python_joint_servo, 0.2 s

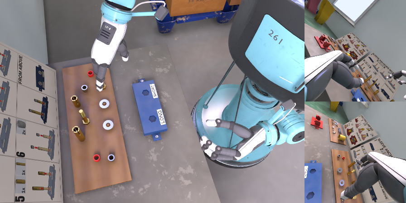R joints 71 52 -39 114 61 -89 32, 545 -251 183, 0 0 -100, 97 25 0, 63, tips 15 -7 124, 16 99 125, 6 43 74. L joints 1 14 -32 128 -15 -24 109, 459 9 123, 43 -90 0, -90 -43 0, 31, tips 15 -23 124, 21 -70 125, 4 -70 125. Torso joints 227. Base. Camera 722 67 720, -32 -32 -89, -74 68 3
right.servo_j([1.235, 0.902, -0.689, 1.991, 1.058, -1.556, 0.551])
right.gripper.move(0.063)
right.move_thumb(0.015, -0.007, 0.124)
right.move_index(0.016, 0.099, 0.125)
right.move_middle(0.006, 0.043, 0.074)
left.servo_j([0.023, 0.236, -0.552, 2.240, -0.254, -0.417, 1.905])
left.gripper.move(0.031)
left.move_thumb(0.015, -0.023, 0.124)
left.move_index(0.021, -0.070, 0.125)
left.move_middle(0.004, -0.070, 0.125)
torso.move(0.227)
base.move(0.000, 0.000, 0.000)

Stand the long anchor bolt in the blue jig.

right.servo_j([1.167, 0.994, -0.647, 1.969, 1.083, -1.486, 0.498])
right.gripper.move(0.047)
right.move_thumb(0.015, 0.006, 0.124)
right.move_index(0.016, 0.087, 0.125)
right.move_middle(0.006, 0.044, 0.075)
left.gripper.move(0.032)
left.move_thumb(0.015, -0.024, 0.124)
left.move_index(0.021, -0.069, 0.126)
